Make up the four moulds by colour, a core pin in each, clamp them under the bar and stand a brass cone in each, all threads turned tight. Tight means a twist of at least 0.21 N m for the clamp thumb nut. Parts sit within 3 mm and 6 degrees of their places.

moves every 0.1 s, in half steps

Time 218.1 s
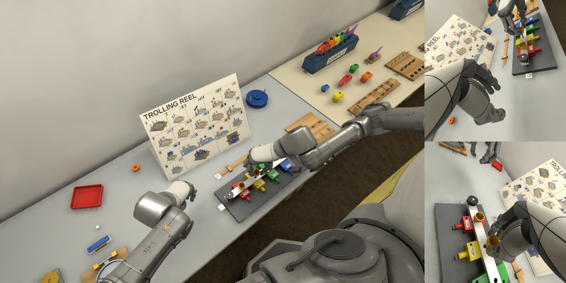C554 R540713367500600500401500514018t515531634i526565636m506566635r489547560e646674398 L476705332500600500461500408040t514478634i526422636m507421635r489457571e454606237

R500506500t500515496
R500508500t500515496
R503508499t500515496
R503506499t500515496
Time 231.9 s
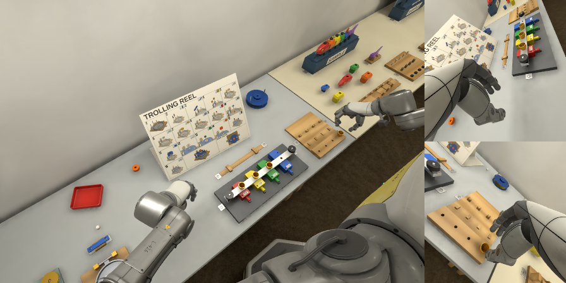C554 R641716424500600500426500567038t514524634i526578635m507578635r489543571e727617378 L476705332500600500461500408040t514478634i526422636m507421635r489457571e454606237

R510540503
R501522498
hold
hold
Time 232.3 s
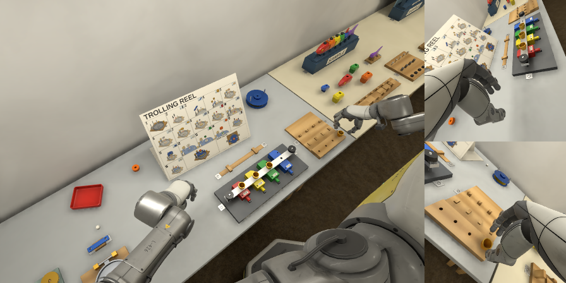C554 R641720424500600500427500568038t514524634i526578635m507578635r489543571e727623376 L476705332500600500461500408040t514478634i526422636m507421635r489457571e454606237

hold
R501500498
R501502498
R500514500498500499500
R498526499t500503500i500498500m500498500
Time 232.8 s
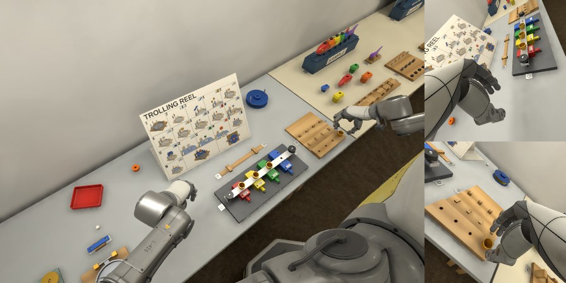C554 R641722424500600500427500568038t514524634i526578635m507578635r489543571e727624376 L476705332500600500461500408040t514478634i526422636m507421635r489457571e454606237

R501530498t501506500i500495500m500495500
R501528498m500495500
R501516498t501505500i500495500m500495500
Rt501504500i500495500m500495500
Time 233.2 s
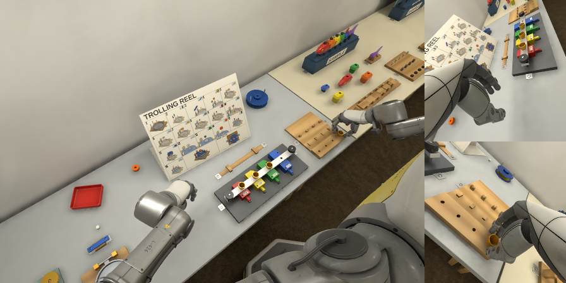C554 R641728424500600499427501568027t515530634i526572635m507572635r489543571e726629375 L476705332500600500461500408040t514478634i526422636m507421635r489457571e454606237

Rt501504500i500495500m500495500
Rt500499500i500495500m500495500
Ri500495500m500495500
Rt501505499i499499500m500499500
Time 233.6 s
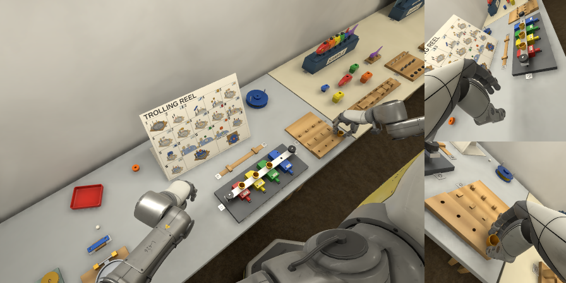C554 R641728424500600500427500568021t515529635i526567636m507567636r489543571e726629375 L476705332500600500461500408040t514478634i526422636m507421635r489457571e454606237

Rt501513497i499499499m500498498r500500498
Rt502518495i499497498m500496497r500500497
Rt501515496i499493498m500494497r500500497
Rt501514496m499493497r500500497
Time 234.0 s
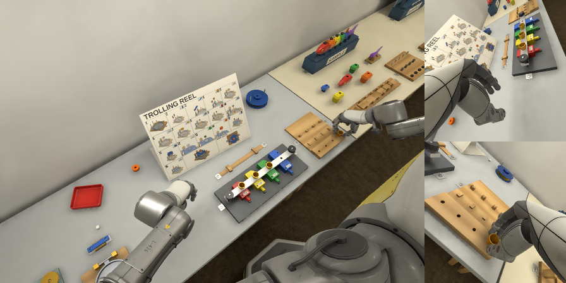C554 R641728424500600500427501568019t516533634i526568635m507568635r489543569e726629375 L476705332500600500461500408040t514478634i526422636m507421635r489457571e454606237

Rt501513497r500500497
Rt501514497r500500497
Rt501514496m500494498r500501497
Rt501514496r500501497
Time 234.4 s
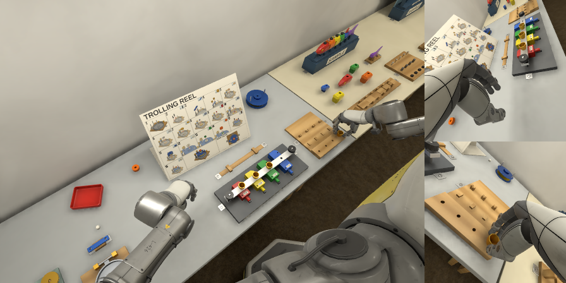C554 R641728424500600500427501568018t516533634i526568636m506567635r489544565e726629375 L476705332500600500461500408040t514478634i526422636m507421635r489457571e454606237

R498498499t501514496r500501497
Rt501514496r500501497
Rt501514496
Rt501514496r500501498
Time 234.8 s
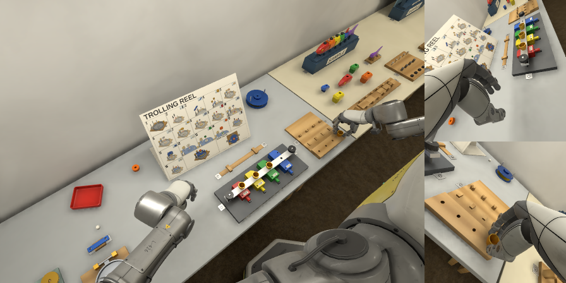C554 R641728424500600500427501568018t516533634i526567636m506567635r489545561e726629375 L476705332500600500461500408040t514478634i526422636m507421635r489457571e454606237

R501488498t501514496r500501499
R501470498t500514496m500495498e503468511
R496446499500498500500t500514496r500501500
R492422498500496500500t500514496
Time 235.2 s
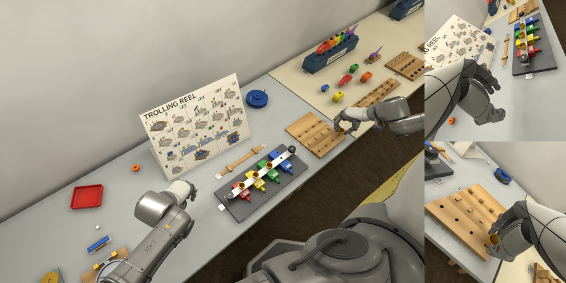C554 R641722424500600500426500568018t516533634i526568636m506567635r489546560e726623378 L476705332500600500461500408040t514478634i526422636m507421635r489457571e454606237

R473416493500492500500t500514496
R445424489500484500500t500514496
R414446485500476500500t500514496
R394472483500470500500t500514496
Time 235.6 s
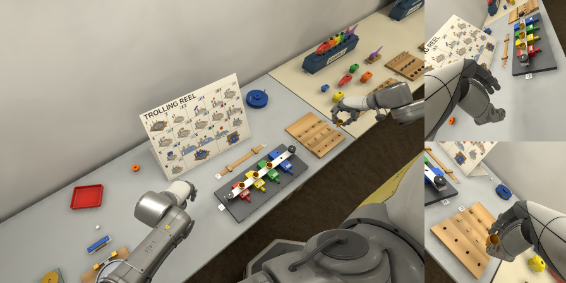C554 R629706422500600500419500559018t516533634i526568636m506567635r489547560e722611386 L476705332500600500461500408040t514478634i526422636m507421635r489457571e454606237

R386490476499466502500t500514496
R386496468499464502500t500514496
R389496458500464500500t500514496i499493497
R392496449500464500500t500514496
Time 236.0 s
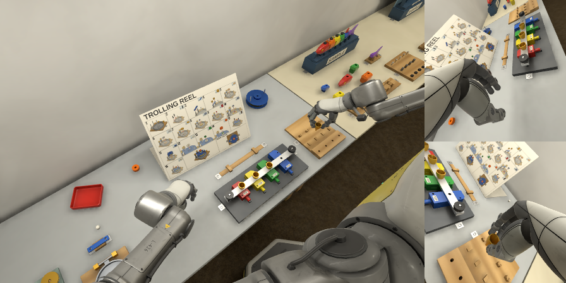C554 R605706416501600500407501536018t516533634i526568635m506567635r489547560e710623399 L476705332500600500461500408040t514478634i526422636m507421635r489457571e454606237

R396496439499462502500t500514496
R399496434499462502500t500514496
R406496428499462502500t500514496
R412498421499462502500t499514496
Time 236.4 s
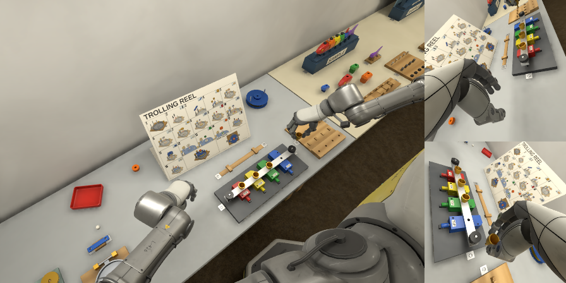C554 R583705402500600500400500508018t516533634i526568635m506567635r489547560e693635408 L476705332500600500461500408040t514478634i526422636m507421635r489457571e454606237

R425506426499466502500t499514496e417542530
R440520437499472502500t499514496e426540520
R463530459500484500500t499514496e451536508
R487536483500494500500t499514496
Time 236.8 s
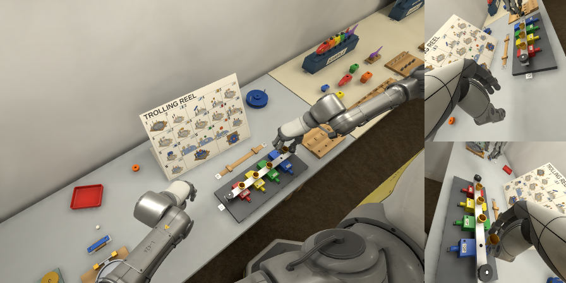C554 R569710389501600500401501488018t516533634i526568635m506567635r489547560e678644413 L476705332500600500461500408040t514478634i526422636m507421635r489457571e454606237

R501526496t499514496
R504512499t499514496
Rt499514496
Rt499514496
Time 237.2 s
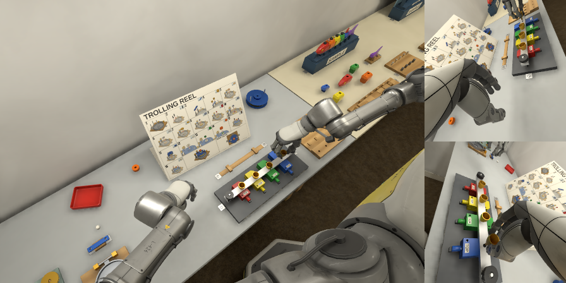C554 R569713389500600500401500487018t516533634i526568635m506567635r489547560e678646412 L476705332500600500461500408040t514478634i526422636m507421635r489457571e454606237

Rt499514496
R503500499t499514496
R503504499t499514496
R503508499t499514496
R503510499t499514496
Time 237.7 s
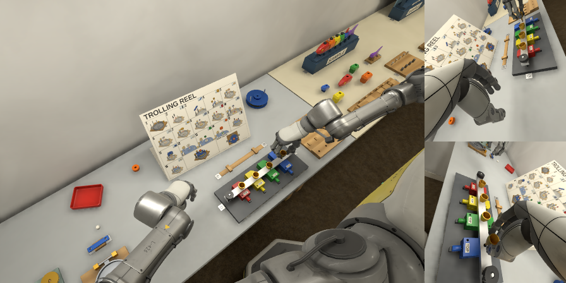C554 R569714389500600500401500487018t516533634i526568635m506567635r489547560e678647411 L476705332500600500461500408040t514478634i526422636m507421635r489457571e454606237

R503510499t499514496i498493498
R503508499t499514496
Rt499514496
R501500498t499514496
